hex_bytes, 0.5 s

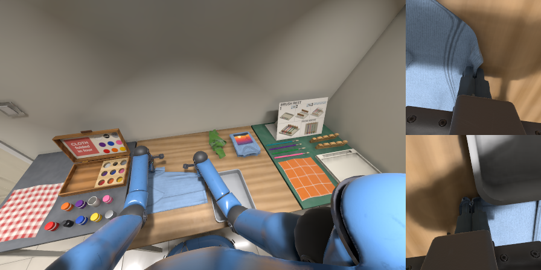R -13 827 399, 0 100 4, 19 4 -98, 5. L -332 818 431, -2 100 5, -19 -5 98, 4. Base. Camera 845, 0 74 68, 100 0 0

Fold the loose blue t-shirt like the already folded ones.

7FB80778796D82E7E3EF180D7666A96967F77FAFFF800800800
